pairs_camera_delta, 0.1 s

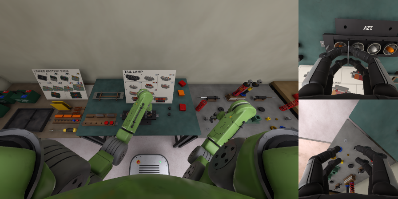R 474 163 716, 11 45 89, -63 -66 41, 37, tips 18 -27 147, 18 27 147, -18 27 147, -18 -27 147. L -27 98 818, 0 45 89, -100 1 -1, 0, tips 19 7 146, 18 -7 146, -18 -7 146, -18 7 146. Base. Head 0 57. Camera 815, 0 -54 -84

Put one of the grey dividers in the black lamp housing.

R: position x=+0 y=+0 z=+0 rotation rx=+0.0 ry=+0.1 rz=-0.1 grip=-1 index index_x=+0 index_y=+0 index_z=+0 middle middle_x=+0 middle_y=+0 middle_z=+0 ring ring_x=+0 ring_y=+0 ring_z=+0 | L: position x=-1 y=+2 z=+2 grip=+1 thumb thumb_x=+0 thumb_y=-11 thumb_z=-5 index index_x=+0 index_y=+15 index_z=-7 middle middle_x=+0 middle_y=+15 middle_z=-7 ring ring_x=+0 ring_y=-15 ring_z=-7 | base forward=+0 left=+0 turn_left=+0.0 | head pan=+0.1 tilt=-0.1
